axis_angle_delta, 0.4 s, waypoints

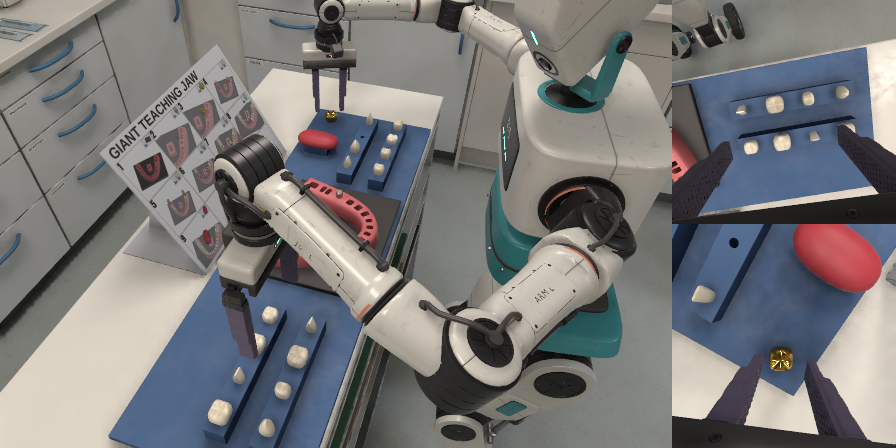R 538 -381 55, 0 -1 -100, 96 27 0, 52. L 473 365 182, 0 0 -100, 16 99 0, 128. Base. Camera 298 786 799, 13 -70 -70, -98 -19 0

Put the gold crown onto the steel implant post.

right position: -0.4 0.1 -2.6; rotation: 0.08 0.01 1.00 5.5
left position: 0.0 0.0 0.0
base: 0.0 0.0 0.0
